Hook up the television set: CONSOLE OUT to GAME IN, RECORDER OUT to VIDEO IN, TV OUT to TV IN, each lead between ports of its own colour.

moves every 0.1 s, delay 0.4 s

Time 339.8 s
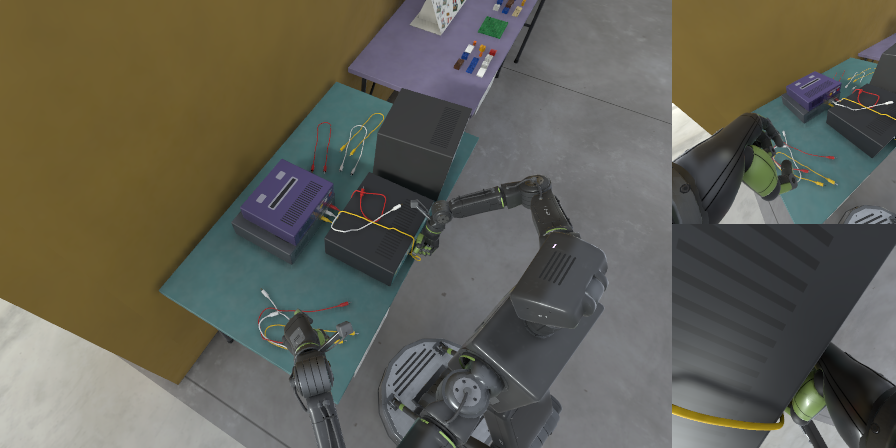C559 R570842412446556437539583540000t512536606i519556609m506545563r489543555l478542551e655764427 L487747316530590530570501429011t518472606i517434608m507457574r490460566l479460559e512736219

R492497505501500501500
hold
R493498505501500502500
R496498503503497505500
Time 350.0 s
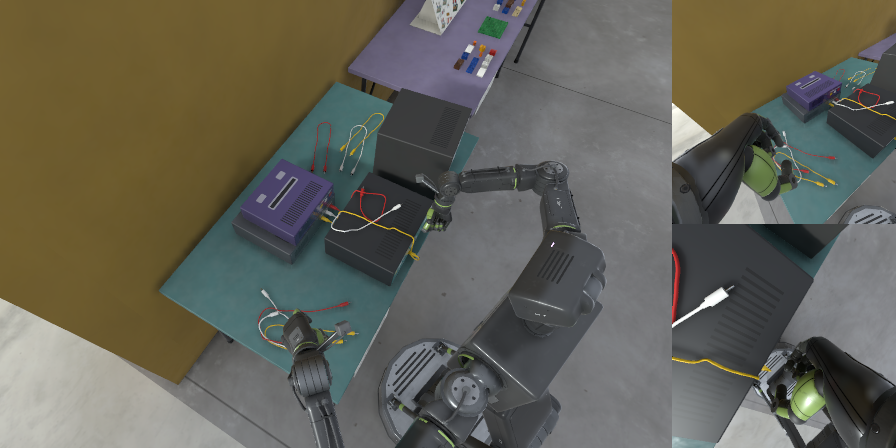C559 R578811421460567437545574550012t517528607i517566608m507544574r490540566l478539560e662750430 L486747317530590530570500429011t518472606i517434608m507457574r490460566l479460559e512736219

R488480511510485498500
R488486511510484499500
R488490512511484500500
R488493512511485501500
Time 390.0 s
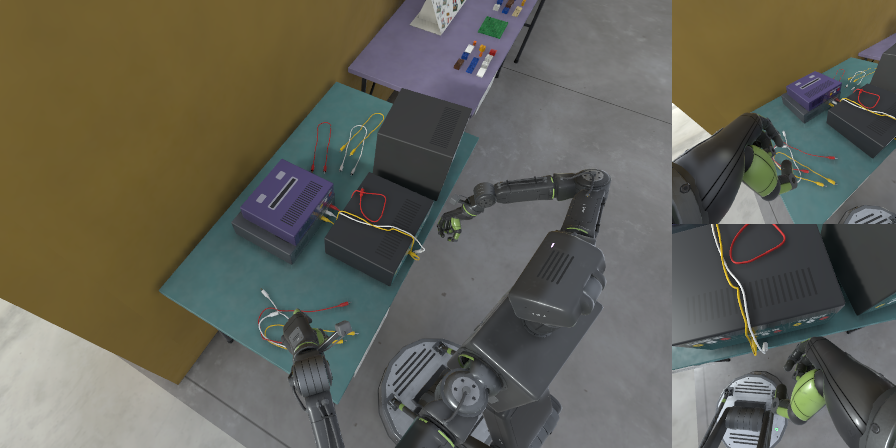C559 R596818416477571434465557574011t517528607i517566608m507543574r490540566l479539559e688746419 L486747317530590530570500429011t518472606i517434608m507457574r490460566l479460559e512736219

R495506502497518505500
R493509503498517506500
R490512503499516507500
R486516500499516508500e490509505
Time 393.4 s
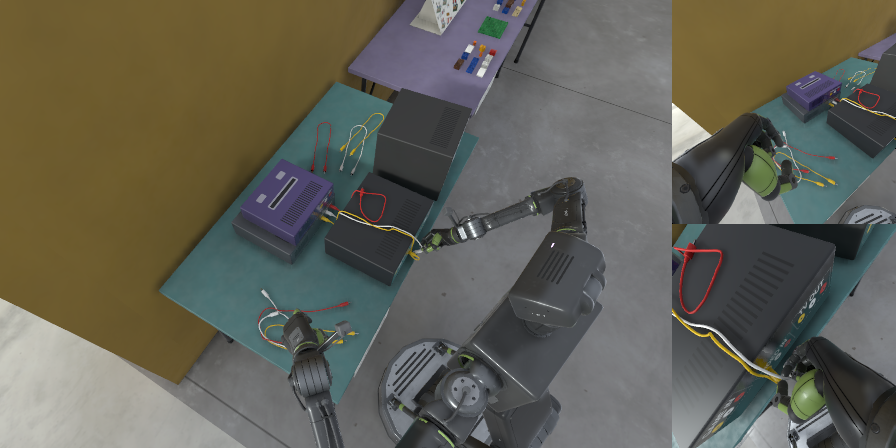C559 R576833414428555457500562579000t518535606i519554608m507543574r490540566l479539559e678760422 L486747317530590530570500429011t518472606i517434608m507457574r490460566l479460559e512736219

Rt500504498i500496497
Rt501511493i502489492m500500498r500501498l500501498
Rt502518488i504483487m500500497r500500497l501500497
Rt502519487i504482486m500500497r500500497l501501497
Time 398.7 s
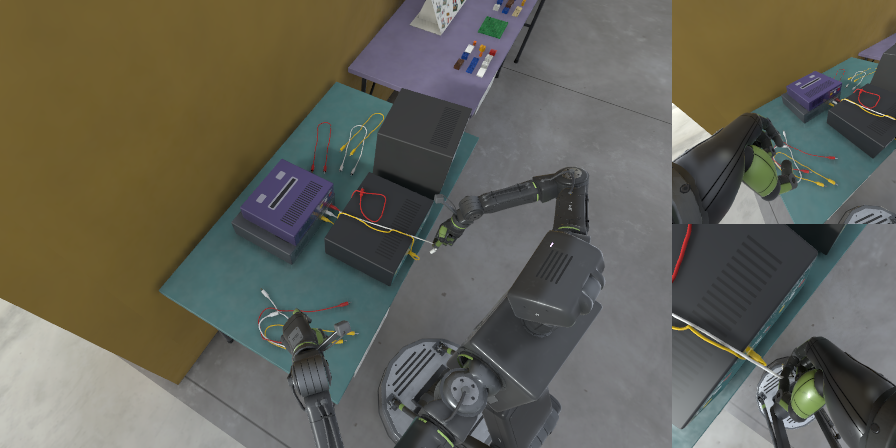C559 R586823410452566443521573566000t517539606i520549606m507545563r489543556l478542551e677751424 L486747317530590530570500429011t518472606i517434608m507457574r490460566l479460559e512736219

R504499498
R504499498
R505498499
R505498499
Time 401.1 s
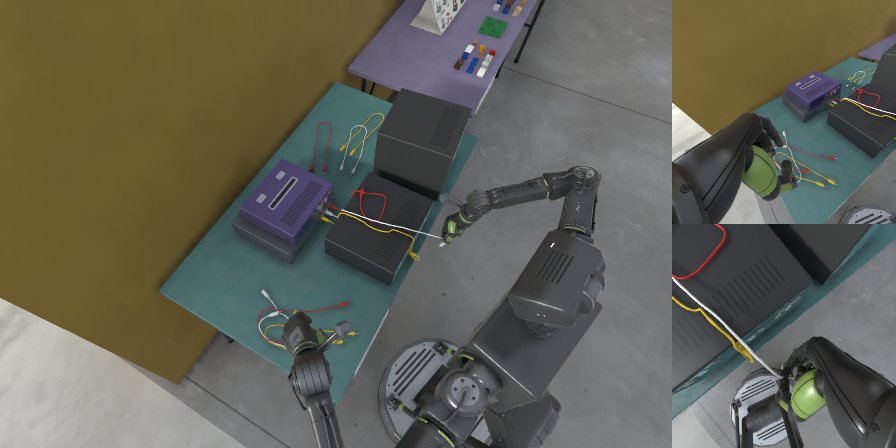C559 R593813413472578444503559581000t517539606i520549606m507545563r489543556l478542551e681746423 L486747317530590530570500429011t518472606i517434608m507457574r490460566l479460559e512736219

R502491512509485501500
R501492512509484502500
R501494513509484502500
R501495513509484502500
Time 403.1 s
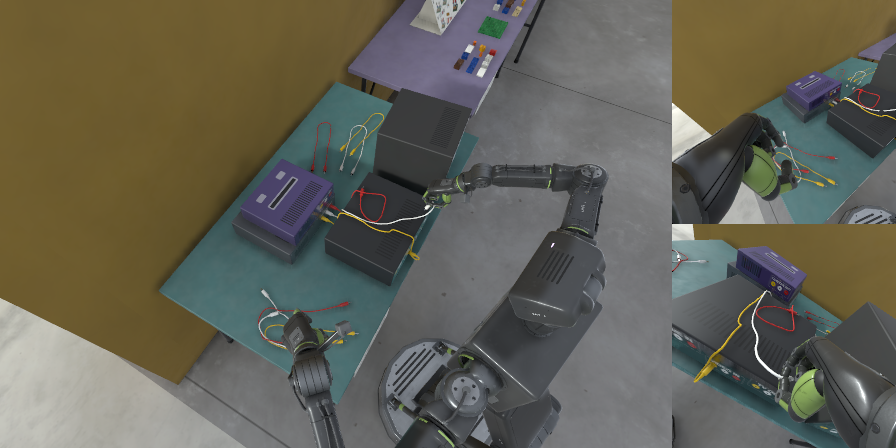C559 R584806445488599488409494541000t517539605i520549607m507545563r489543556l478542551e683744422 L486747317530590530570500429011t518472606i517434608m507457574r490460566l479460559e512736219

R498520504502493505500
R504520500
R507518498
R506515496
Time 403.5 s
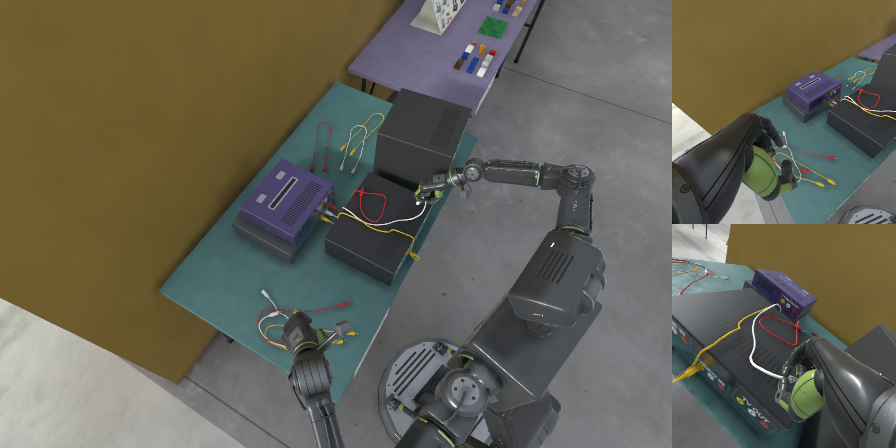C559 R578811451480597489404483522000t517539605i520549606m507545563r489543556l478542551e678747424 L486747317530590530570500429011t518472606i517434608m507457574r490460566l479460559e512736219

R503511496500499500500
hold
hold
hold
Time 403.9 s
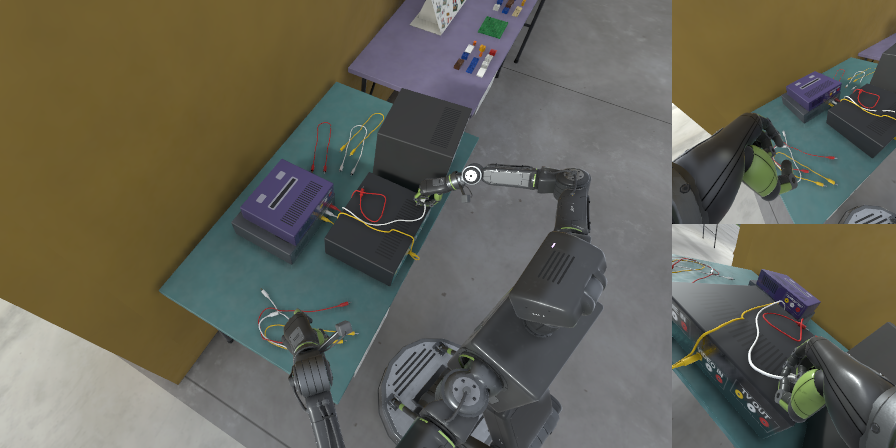C559 R580818452477597490404479518000t518539605i520549606m507545562r489543556l478542551e677752424 L486747317530590530570501429011t518472606i517434608m507457574r490460566l479460559e512736219

hold
hold
hold
hold
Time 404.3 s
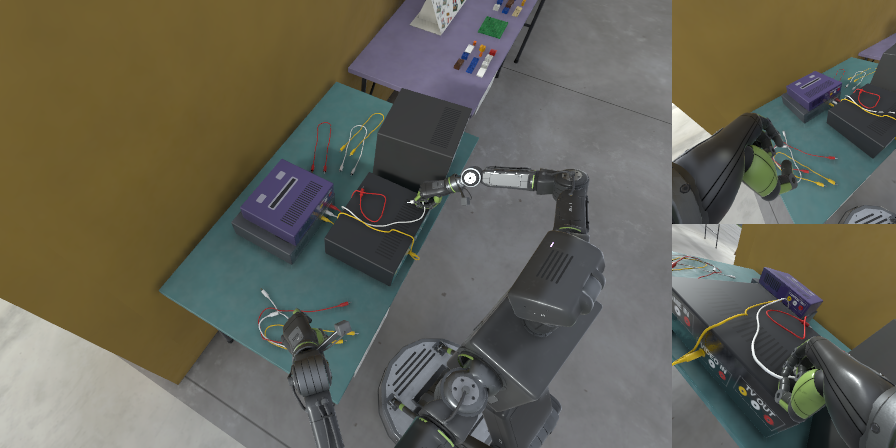C559 R579820452477597490404479517000t517539605i520549606m507545563r489543556l478542551e677753424 L486747317530590530570500429011t518472606i517434608m507457574r490460566l479460559e512736219

hold
hold
hold
hold
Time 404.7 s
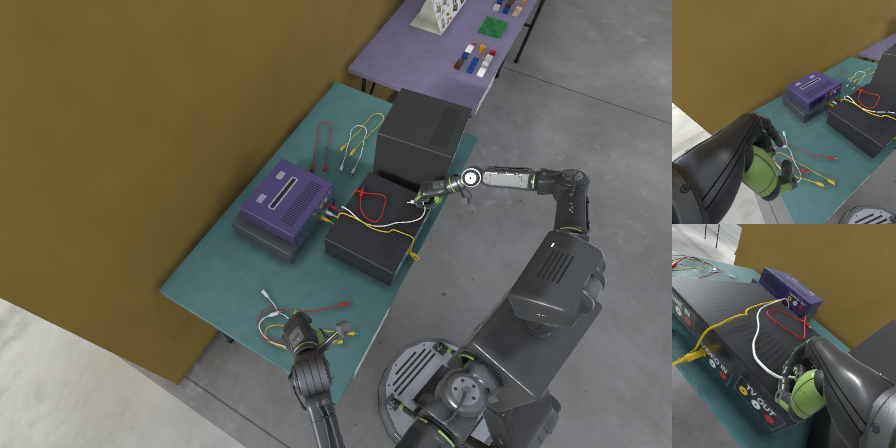C559 R579820451477597490404479517000t517539605i520549606m507545563r489543556l478542551e677753424 L486747317530590530570500429011t518472606i517434608m507457574r490460566l479460559e512736219

hold
hold
hold
hold
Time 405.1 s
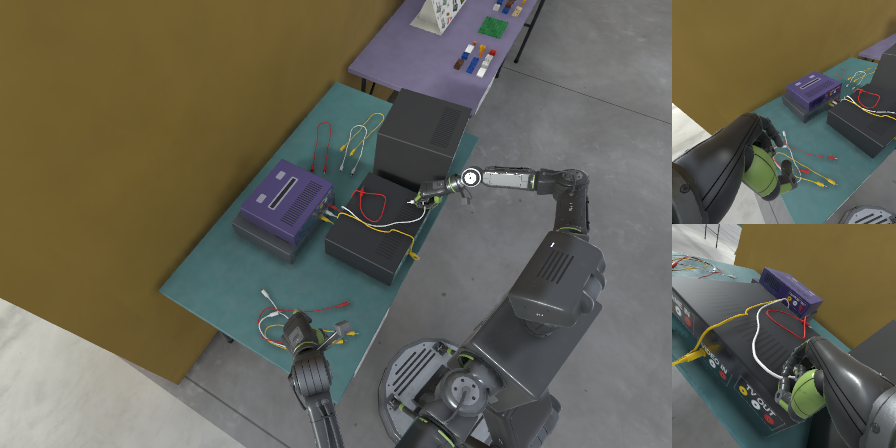C559 R579820451477597490404479517000t517539605i520549606m507545563r489543556l478542551e677753424 L486747317530590530570500429011t518472606i517434608m507457574r490460566l479460559e512736219

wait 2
R500499499
R496500497500501498500
R492500495499501496500
R489500494499501494500
R488501494499502493500
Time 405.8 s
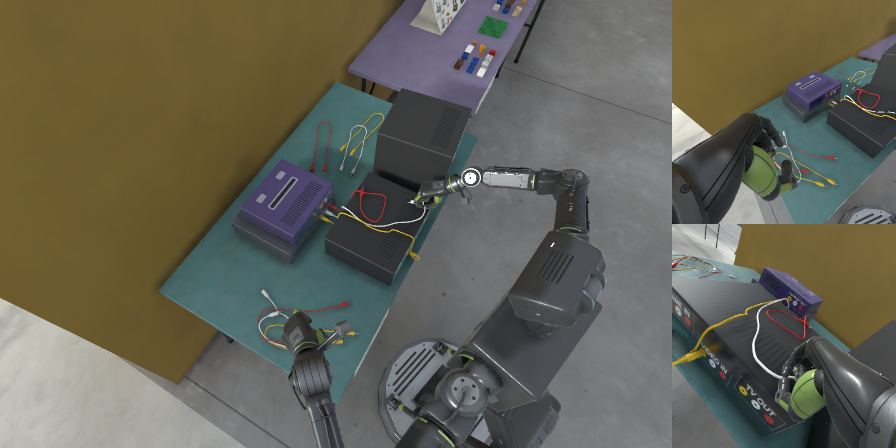C559 R579820451477597490404479517000t517539605i520549606m507545563r489543556l478542551e677753424 L486747317530590530570500429011t518472606i517434608m507457574r490460566l479460559e512736219

R489501494499502494500
R493500496500501496500
R497499497500501498500t502511493i502491493m500500502r500499502l500499501
Rt500500499i499505499m499498507r501497506l501499503
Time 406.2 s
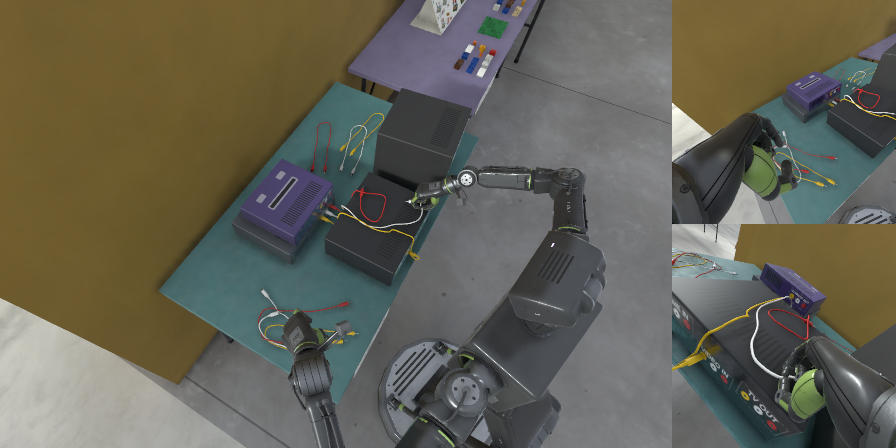C559 R576821450484598488403486519000t517539605i520549606m507545563r489543556l478542551e672752426 L486747317530590530570500429011t518472606i517434608m507457574r490460566l479460559e512736219

Rt500491501i498515501m499500508r500498508l501497506
Rt501488503i498516502m500500505r500499507l501498507
Rt501488503i498514502m500500502
Rt500496500i499504500m500500502r500500502l500500502
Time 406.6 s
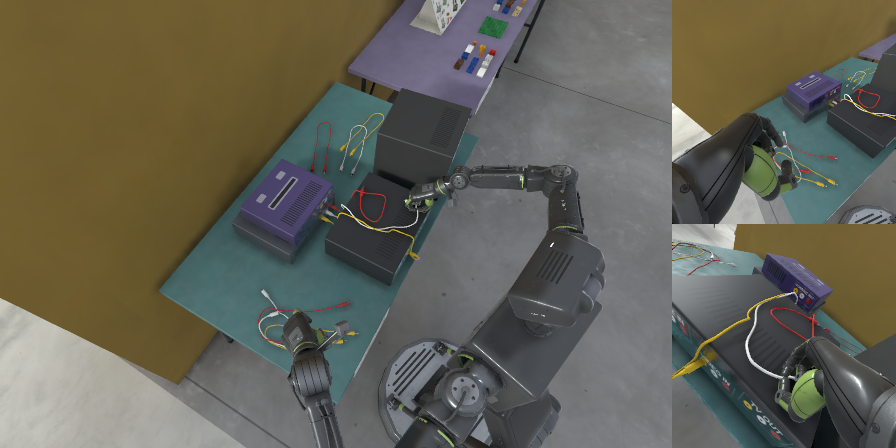C559 R573821448489599488403491522000t517539605i520550606m507544564r490542557l478541552e669751427 L486747317530590530570500429011t518472606i517434608m507457574r490460566l479460559e512736219

Rm500500504l500500501
Ri500498500
hold
R501498500
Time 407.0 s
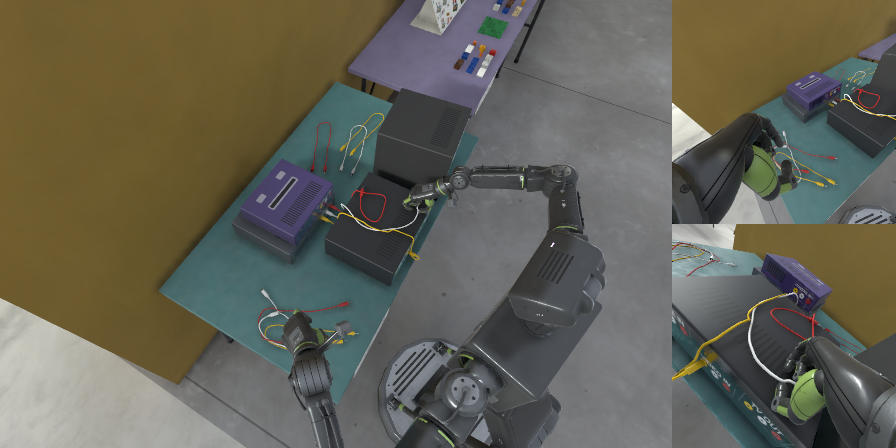C559 R573821448488599488403491522013t518528607i517567608m506544571r490541565l479539559e669751427 L486747317530590530570500429011t518472606i517434608m507457574r490460566l479460559e512736219

R501497500
R500495500
R500493500
R501490500
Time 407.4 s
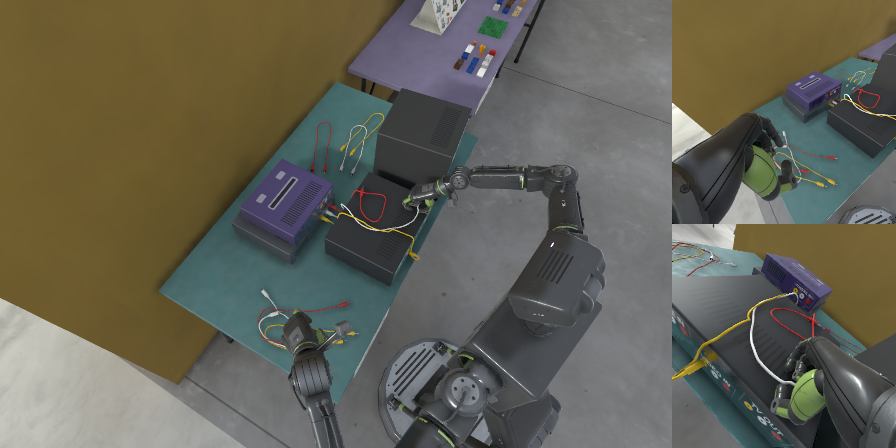C559 R573821448489599488403491521012t517528606i517566608m506544574r490541566l478539559e669751427 L486747317530590530570500429011t518472606i517434608m507457574r490460566l479460559e512736219

R501484500500502500500
R501479500500505500500
R501480500499509500500e505487500
R501484501498513499500
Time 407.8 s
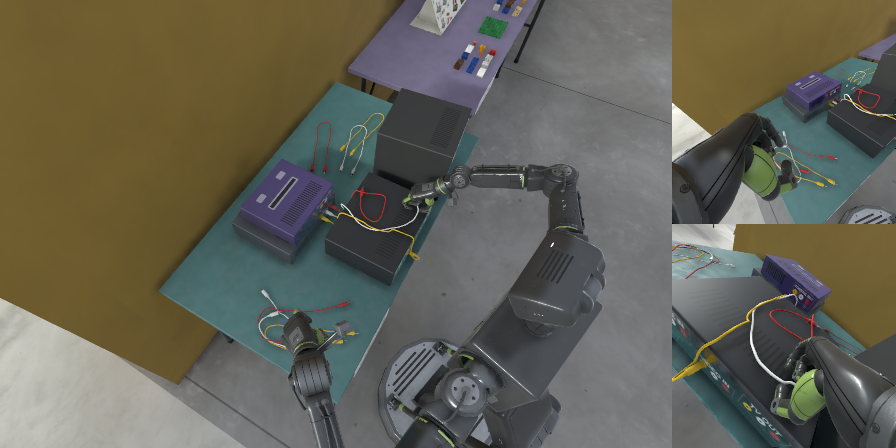C559 R573819448488599488403491521012t517528606i517565608m506544574r490541566l478539559e670750427 L486747317530590530570500429011t518472606i517434608m507457574r490460566l479460559e512736219

R501488501498516499500
R502493500499517499500
R502496500499518500500
R501498501498517500500
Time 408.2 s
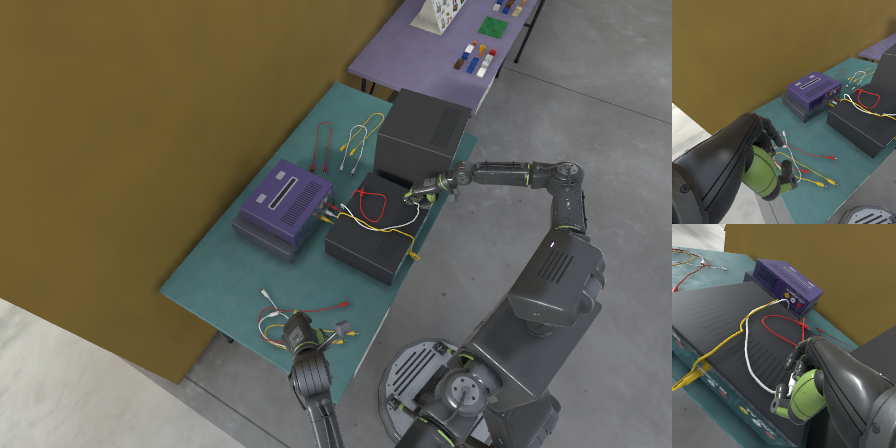C559 R573811448487598488405492531011t517528606i517565608m506544574r490541566l478539559e672746427 L486747317530590530570500429011t518472606i517434608m507457574r490460566l479460559e512736219

R501498501498517500500
R501498500498518500500
R501499501498518501500
R501500501498517501500
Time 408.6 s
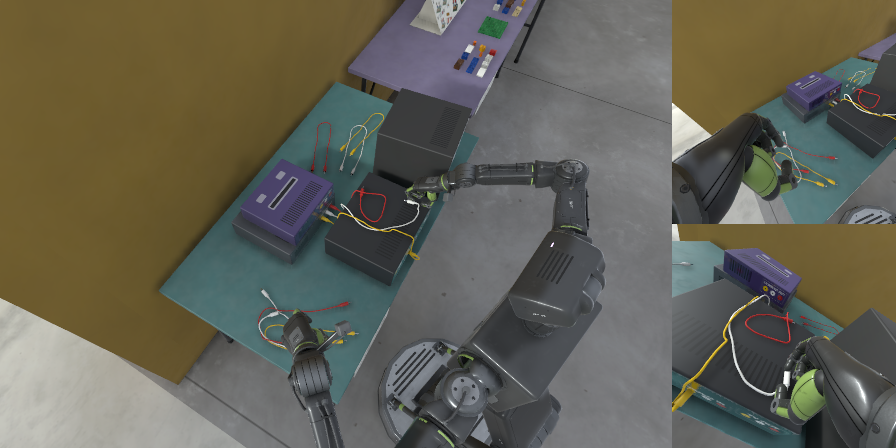C559 R573809449486598489415493552011t517528606i517565608m506544574r490541566l478539559e673745427 L486747317530590530570500429011t518472606i517434608m507457574r490460566l479460559e512736219

R501499500498517500500
R501499500499518500500
R501499501499518501500
R501499501499517501500
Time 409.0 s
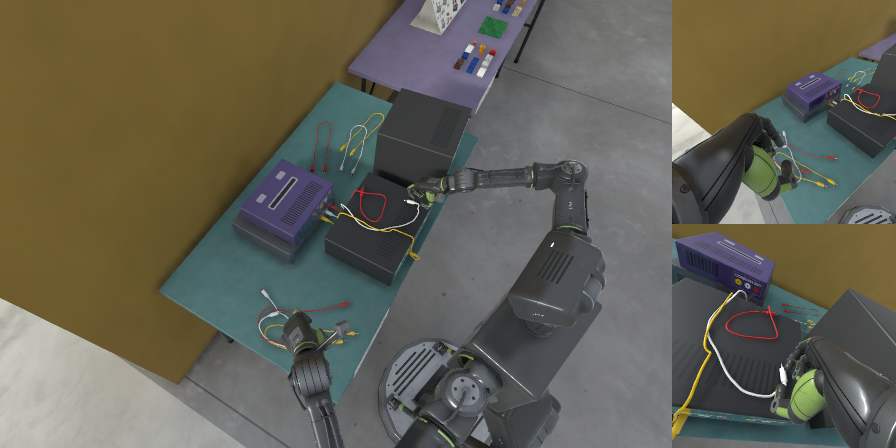C559 R573809450482598490434495575011t517528606i517565608m506544574r490541566l478539559e672746427 L486747317530590530570500429011t518472606i517434608m507457574r490460566l479460559e512736219

R502500501499517501500e491499503
R502500500499517501500
R501499500499517501500
R501500500498517501500
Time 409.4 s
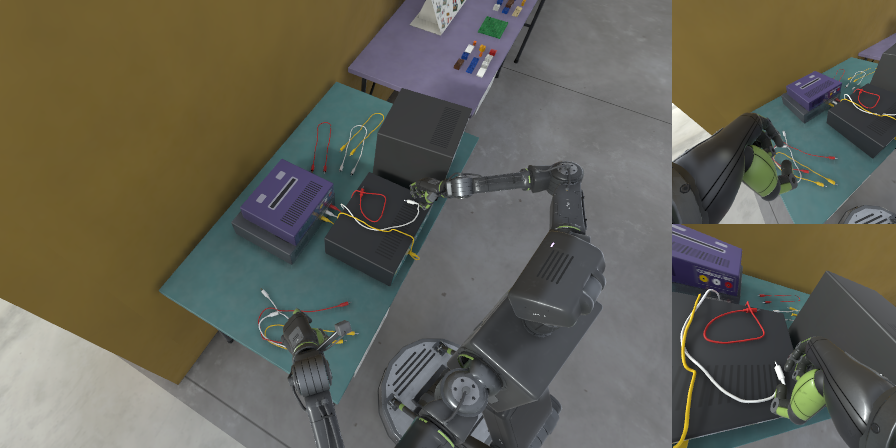C559 R573808450479598493454496588011t517528606i517565608m506544574r490541566l478539559e670748427 L486747317530590530570500429011t518472606i517434608m507457574r490460566l479460559e512736219

R501501501499517501500
R501502501499518501500
R501503500499517501500
R501504501499515501500
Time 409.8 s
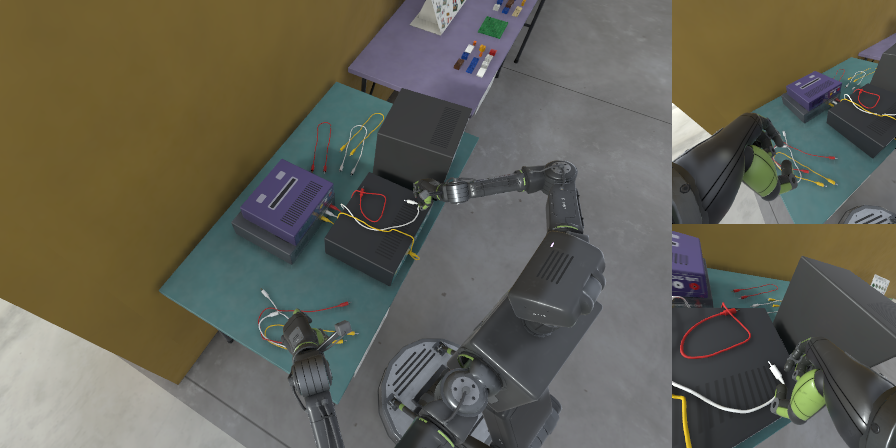C559 R573809451476597497481498598011t517528606i517565608m506544574r490541566l478539559e665749429 L486747317530590530570500429011t518472606i517434608m507457574r490460566l479460559e512736219

R501506500500512501500
R501508500500508501500
R502506500500504501500
hold
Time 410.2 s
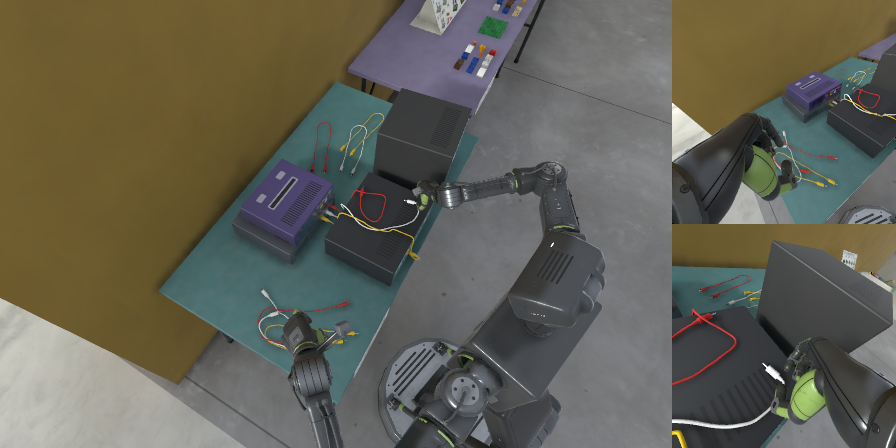C559 R573810451474596502507500600011t517528606i517565608m506544574r490541566l478539559e659752430 L486747317530590530570500429011t518472606i517434608m507457574r490460566l479460559e512736219

R501499499500500500500
hold
hold
hold
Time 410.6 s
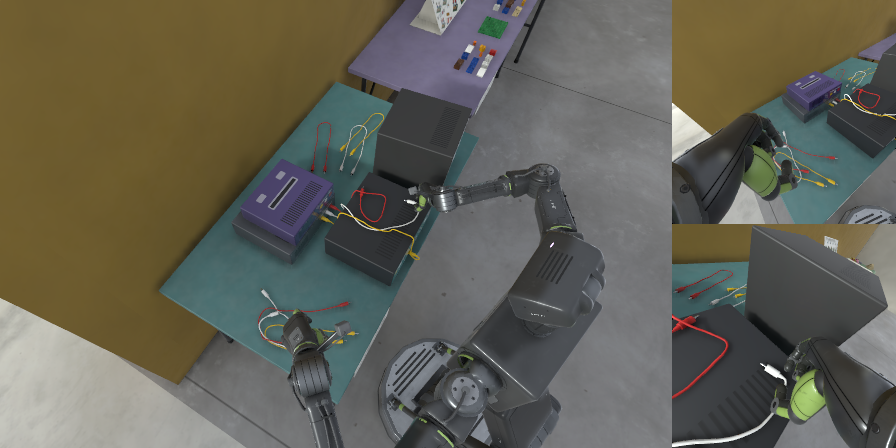C559 R573813452473596505518500598011t517528606i517565608m506544574r490541566l478539559e657753430 L486747317530590530570500429011t518472606i517434608m507457574r490460566l479460559e512736219

R498502504500503500500
R496505509500507500500
R494509511500509500500
R494511511500508500500
R497511507501505500500
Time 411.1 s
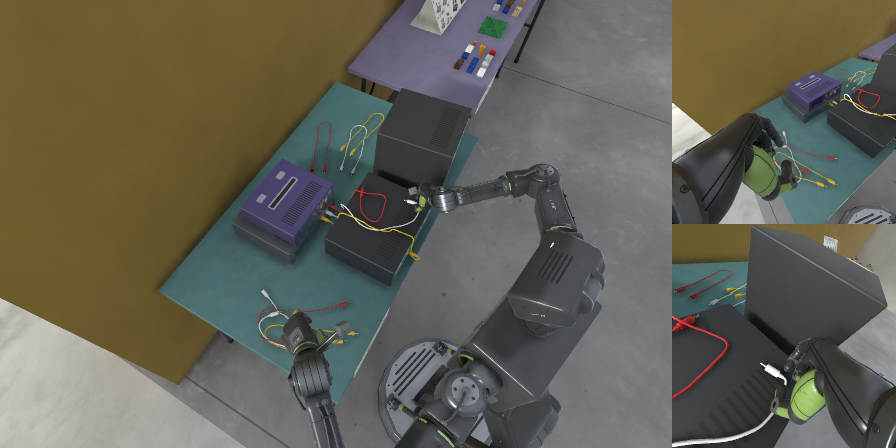C559 R573813452473596505518500598011t517528606i517565608m506544574r490541566l478539559e656754430 L486747317530590530570500429011t518472606i517434608m507457574r490460566l479460559e512736219

R500509502e494502500
R502508500
R501506499
R501505499
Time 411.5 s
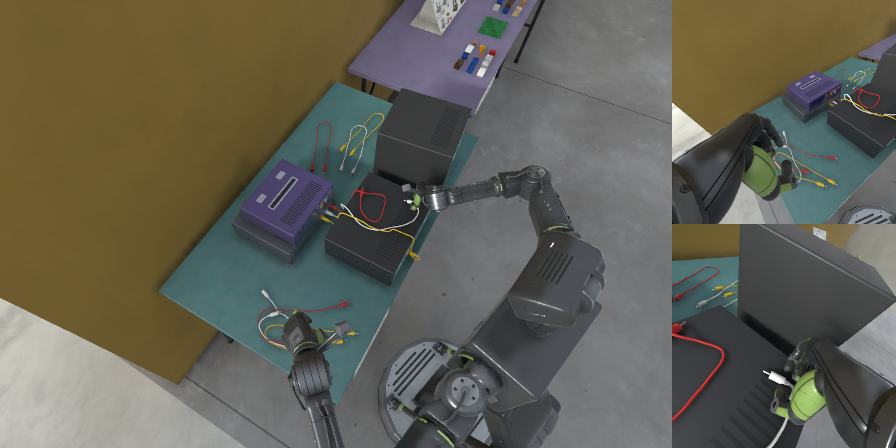C559 R571817456474596507529501596011t517528606i517565608m506544574r490541566l478539559e651756430 L486747317530590530570500429011t518472606i517434608m507457574r490460566l479460559e512736219

R501503500
R501502500
hold
hold
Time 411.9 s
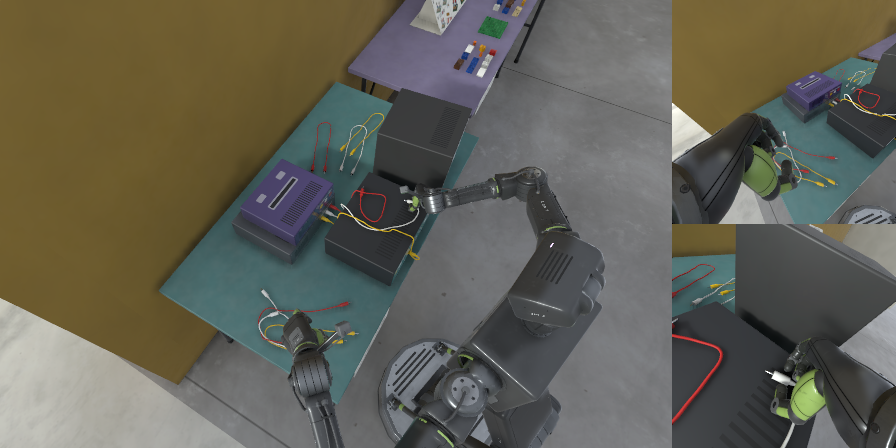C559 R570821457474596509530500595011t517528606i517565608m506544574r490541566l478539559e650757430 L486747317530590530570500429011t518472606i517434608m507457574r490460566l479460559e512736219

R501499500
Rt500504500i500495500
hold
R502499500i500495500
Rt500503500i501495500
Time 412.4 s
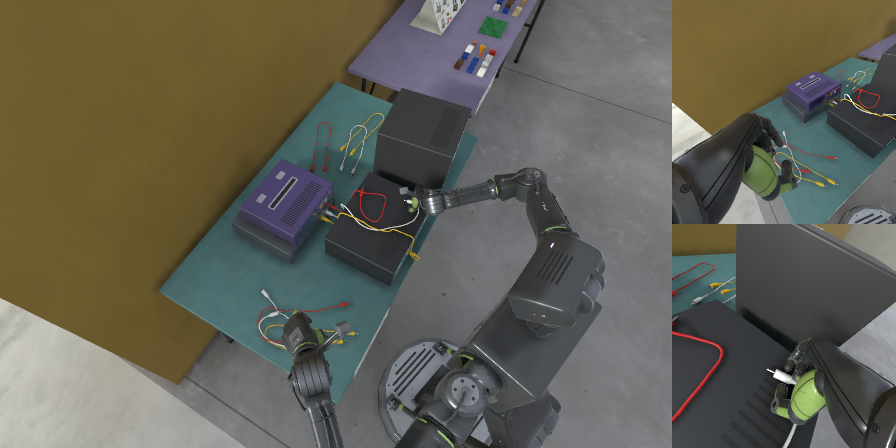C559 R570822457474596509530500595011t517528606i517565608m506544574r490541566l478539559e650758430 L486747317530590530570500429011t518472606i517434608m507457574r490460566l479460559e512736219

Ri501495500
Rt500502500i501495500
Rt500501499i500497498
Rt501509495i501491494m500500497r500500498l501501498
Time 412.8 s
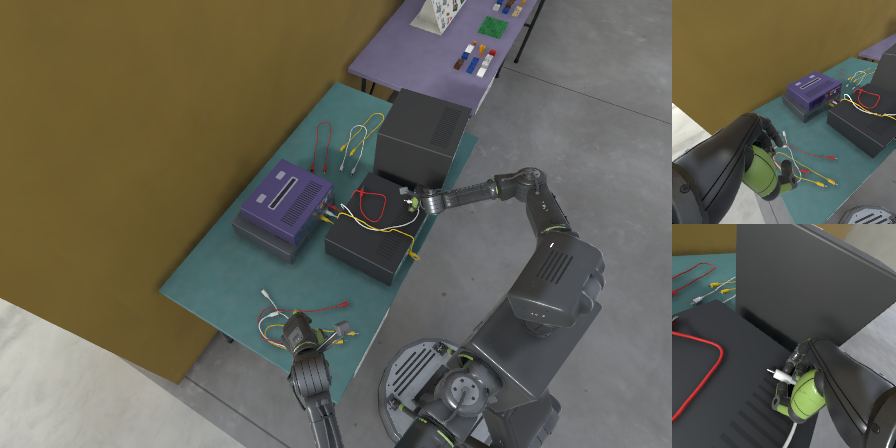C559 R570822457474596509530500595004t517533606i518560608m506544574r490541566l478539559e650758430 L486747317530590530570500429011t518472606i517434608m507457574r490460566l479460559e512736219

Rt502515491i503486490r500500497
Rt502516491i503485490m500500497l501500497
Rt502517491i503484491m500500497r500500497l501500498
Rm500500497r500500497l500500498
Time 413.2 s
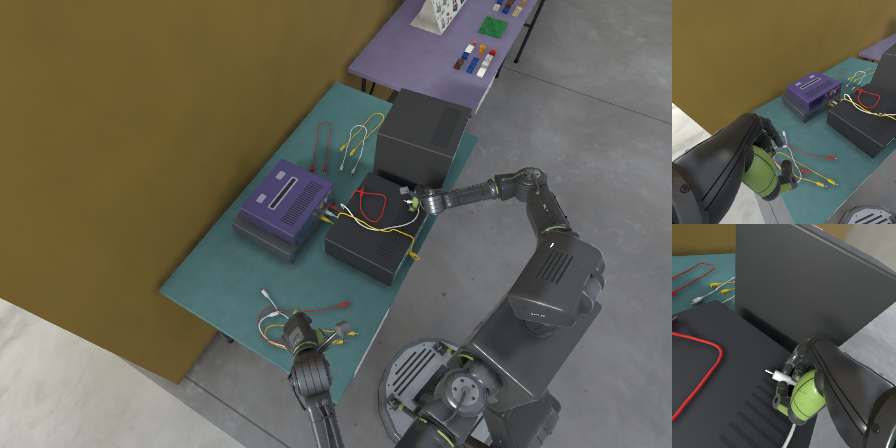C559 R571822457474596509530500595002t517533606i518557608m506544574r490541566l478539559e650758430 L486747317530590530570500429011t518472606i517434608m507457574r490460566l479460559e512736219

Rm500500497l500500498
Rm500500497r500500497l500500498
R501500500
Rt503517490i503484489m500500497r500501497l500501498
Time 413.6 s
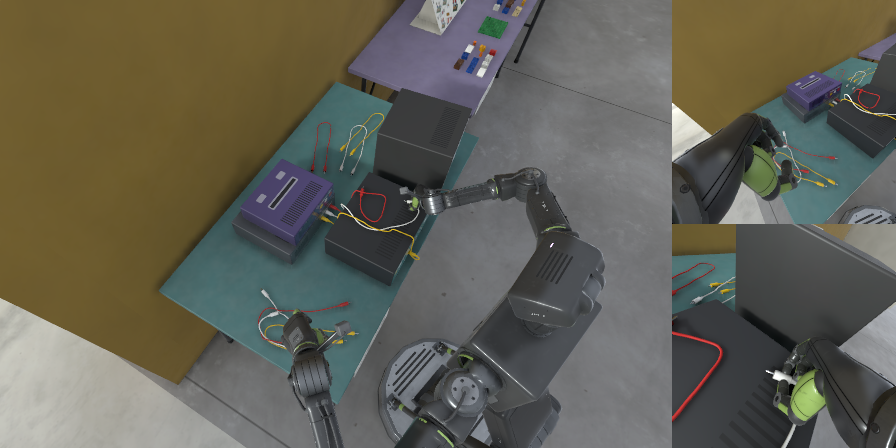C559 R571822457474596509530500595000t517535606i519556607m507544569r490541561l479540556e650758430 L486747317530590530570500429011t518472606i517434608m507457574r490460566l479460559e512736219

hold
R501501500m500500497r500501498l500501498
hold
R501498500
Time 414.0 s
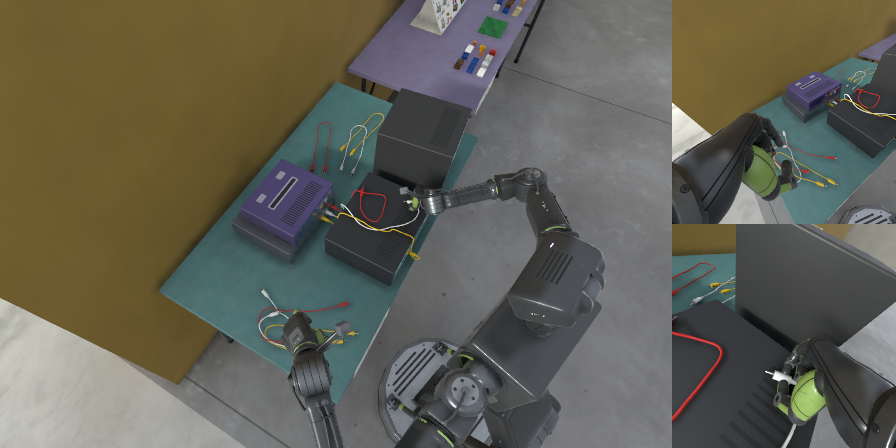C559 R570822457474596509530500595000t517535606i519556607m507544566r490541558l479540553e650758430 L486747317530590530570500429011t518472606i517434608m507457574r490460566l479460559e512736219

R501495500i504484490m500501499r500501499l500501499
R501491500
R501489500
R501492499
hold
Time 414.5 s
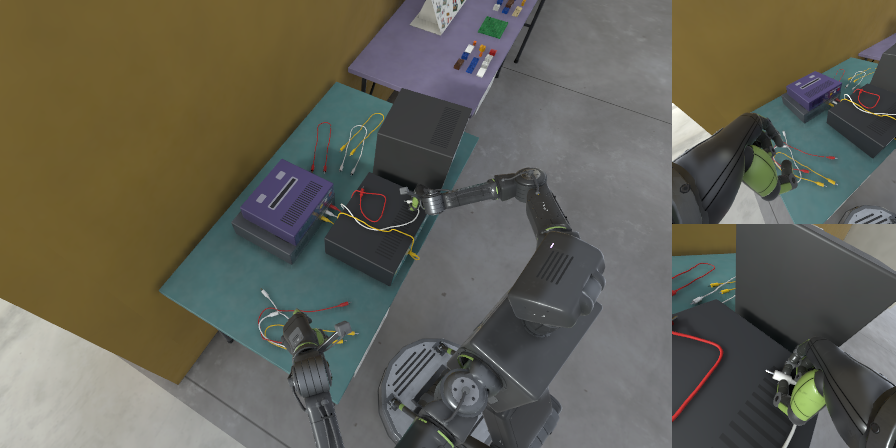C559 R570822457474596509530500595000t518535606i519556607m507544563r490542557l478541551e650758430 L486747317530590530570500429011t518472606i517434608m507457574r490460566l479460559e512736219

hold
hold
R501502500
R501505500
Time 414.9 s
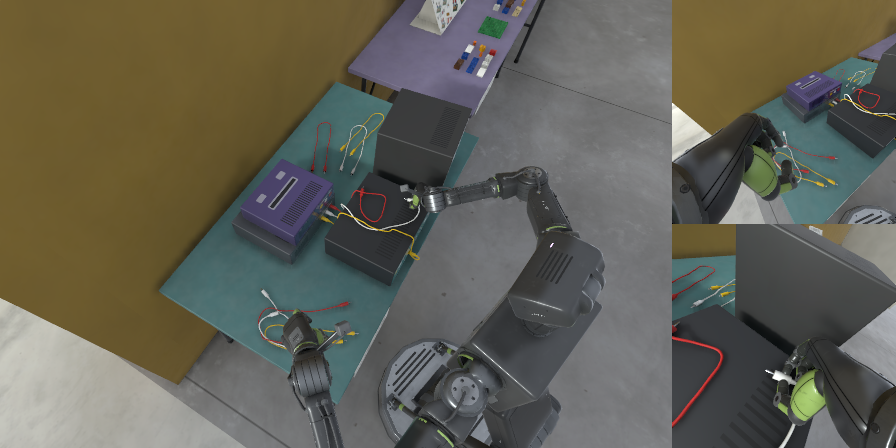C559 R571818457474596509530500595000t518535606i519556607m507545562r490542556l478542551e650757430 L486747317530590530570500429011t518472606i517434608m507457574r490460566l479460559e512736219

R501507500
R501506499t502513493i503488493
R501504499t501505498i501495498
Rt500499500i500501500
R501500500t500496501i500503499
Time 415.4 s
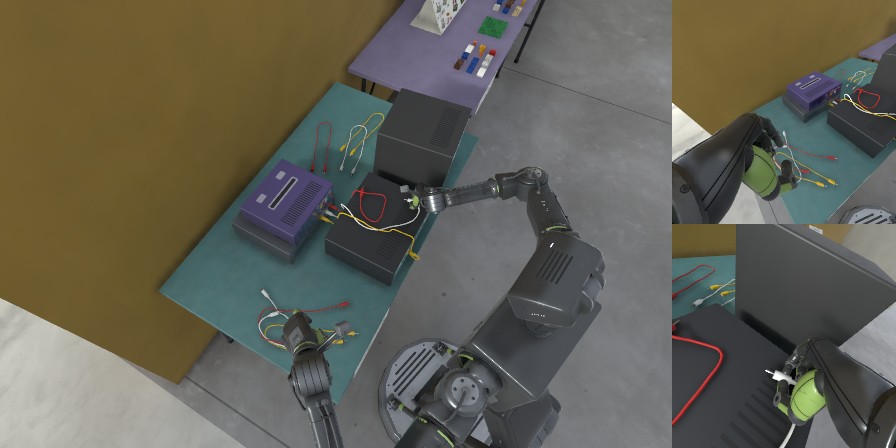C559 R571820457474596509530500595000t518535606i519556607m507545562r490542556l478542551e650757430 L486747317530590530570500429011t518472606i517434608m507457574r490460566l479460559e512736219

Rt500494501i500504499
Rt500492501i499508500m500499505r500500503l501498504
Rt500493501m500499506r500499504l500499503
Rt499494500i499504500m500500506r500498507l501498506
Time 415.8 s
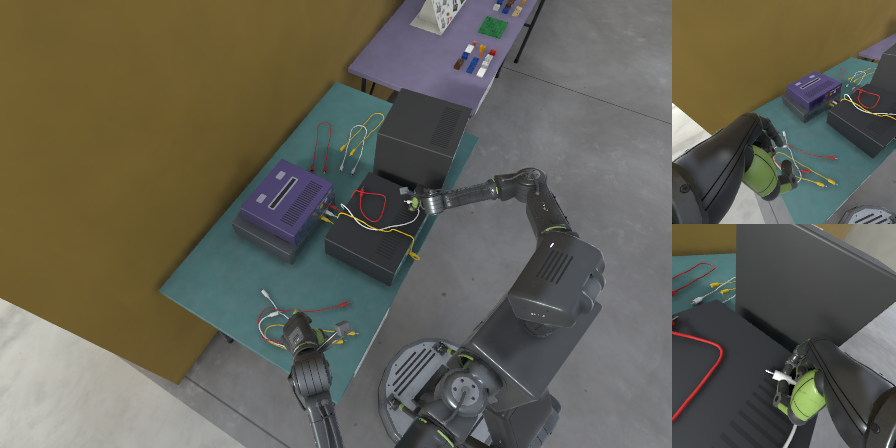C559 R570822457474596509530500595003t518534606i518558608m507545562r490542556l478542551e650758430 L486747317530590530570500429011t518472606i517434608m507457574r490460566l479460559e512736219

R501499499m500500506l500499503
R501496500t499500500i500498499m500500506r500499505l501499505
R501491500t500504500i500496499m500500502r500500502l500500502
R501485500t501508499i501493498m500500497r500501498l500501499
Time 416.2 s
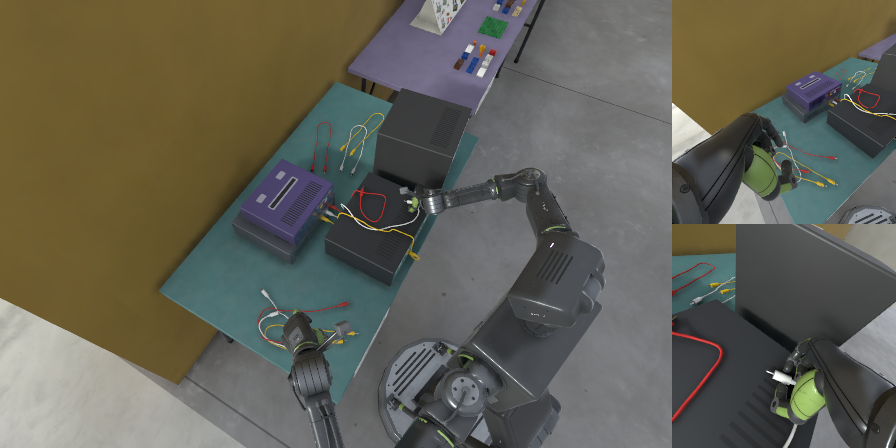C559 R570822457474596509530500595013t518527606i518565608m507544568r490541559l478540554e650758430 L486747317530590530570500429011t518472606i517434608m507457574r490460566l479460559e512736219

R501484500t501510497i501492497m500500497r500500497l501500497
R501489500t500500501i499503501m500500502r500500502l500500501e500494501
Ri499506502m500499504r500499503l500500502e499495501
Rl500500502
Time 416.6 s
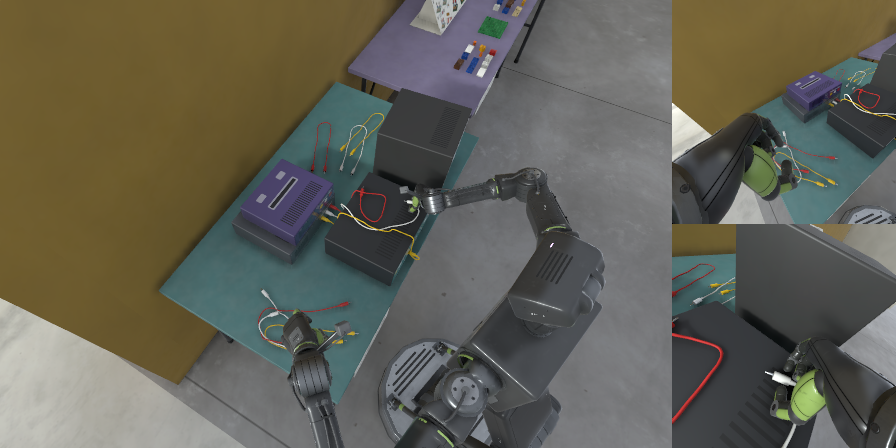C559 R570820457474596509530500595013t517526606i518564607m507544573r490540565l479539559e650758430 L486747317530590530570500429011t518472606i517434608m507457574r490460566l479460559e512736219

Rm500500501l500500501
R501500500
R501504500499498500500
R502508499499496500500
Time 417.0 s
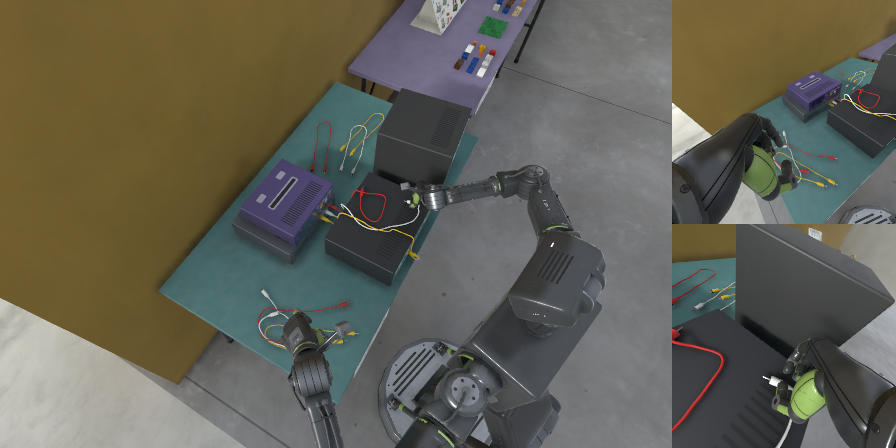C559 R570816457474596509530500595009t517530606i518564607m507543574r490540565l478540558e651755430 L486747317530590530570500429011t518472606i517434608m507457574r490460566l479460559e512736218

R502510499
R502509500
R501507500
R501505500
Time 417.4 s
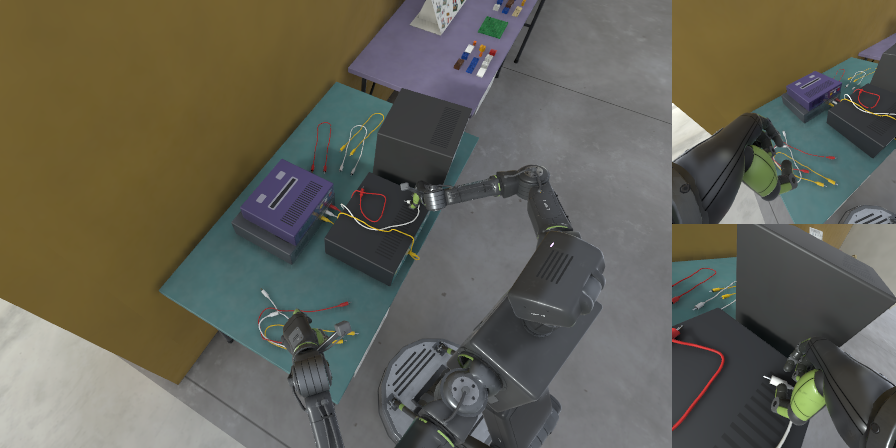C559 R570817457474596508529500596010t517529607i518565607m507543574r490540565l478539559e651755430 L486747317530590530570500429011t518472606i517434608m507457574r490460566l479460559e512736219

hold
hold
hold
hold
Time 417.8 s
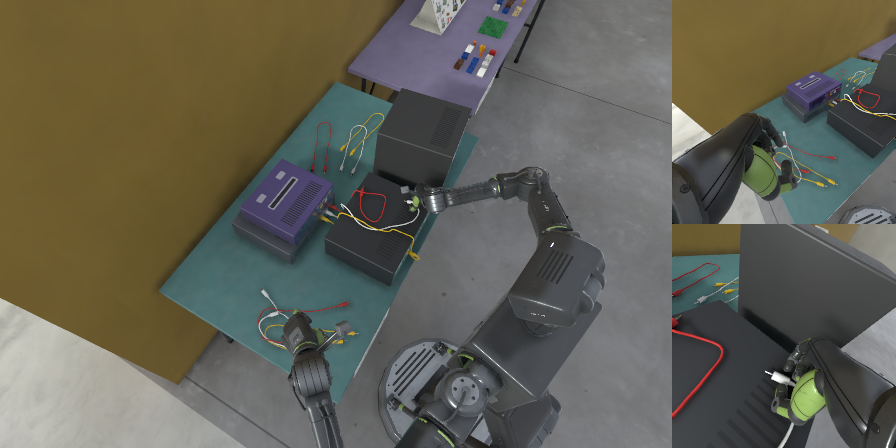C559 R571821457474596507527500596010t517529607i518565607m507543574r490540565l478539559e651757430 L486747317530590530570500429011t518472606i517434608m507457574r490460566l479460559e512736219

R500498499
R500497498t500505500i500496501
hold
Ri500495500
Rt500502500i501494500
Ri501494500
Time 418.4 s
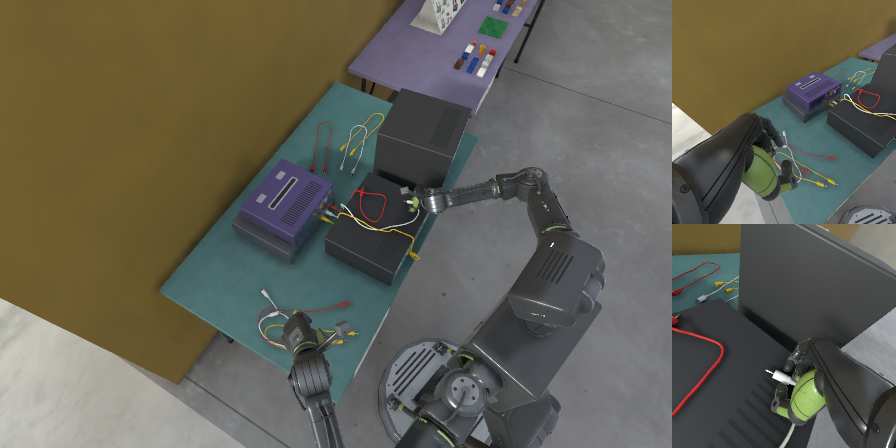C559 R570821457474596507527500596010t517529607i518565607m507543574r490540565l478539559e651757430 L486747317530590530570500429011t518472606i517434608m507457574r490460566l479460559e512736219

Ri500499500
Rt501504497i501494496m500500499r500501499
Rt502511493i503488492m500500497r500500498l501500498
Rt502516490i503484489r500500497
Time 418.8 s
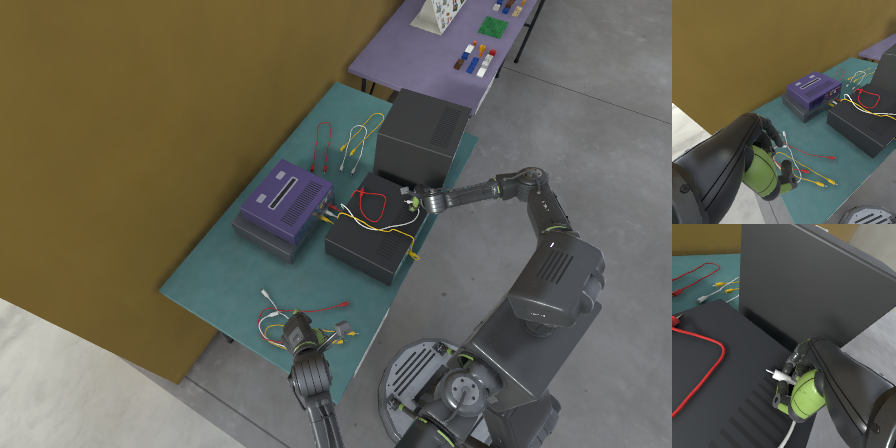C559 R570821457474596507527500596002t517534607i518558609m507543574r490540565l478539559e651757430 L486747317530590530570500429011t518472606i517434608m507457574r490460566l479460559e512736219

Rm500500497r500500497l501500497
Rt503519489i498484490m500500497r500500497
R501500500t504518490m500500497r500500497l500500498
Rm500500497r500500497l500500498
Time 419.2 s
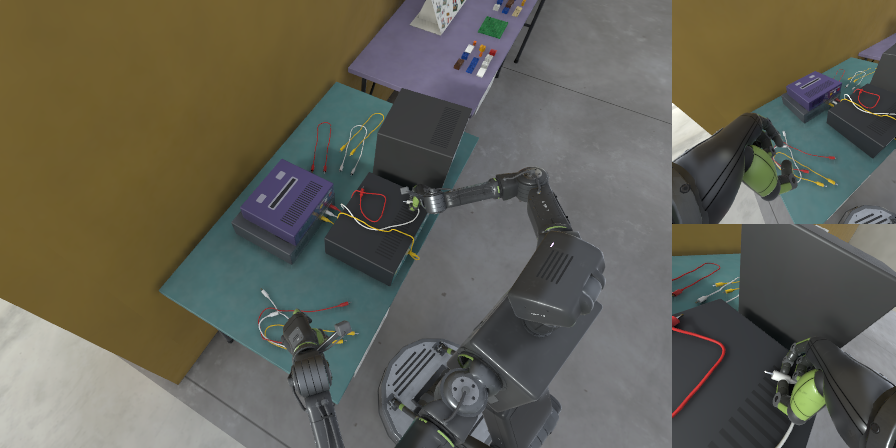C559 R570821456474596507527500596001t518534606i524556608m507543572r490540564l479539558e651757430 L486747317530590530570500429011t518472606i517434608m507457574r490460566l479460559e512736219

Rt503517490i504483489m500500497r500500497l500501498
R501500499
Rm500500497r499501498l500501498
hold
